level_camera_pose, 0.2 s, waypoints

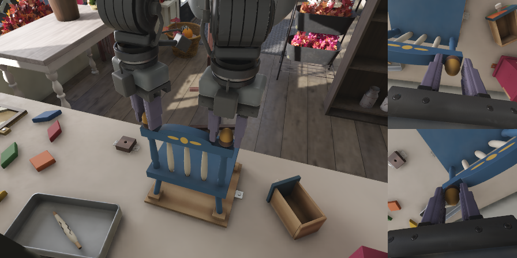R -92 315 374, 0 100 0, 73 0 -68, 27. L 58 315 323, 0 100 0, 94 0 -35, 34. Base. Camera 587, 0 68 73, 100 1 0
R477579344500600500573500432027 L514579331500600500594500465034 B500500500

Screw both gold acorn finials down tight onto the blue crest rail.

R477579343500600500573500432000 L514579331500600500594500465000
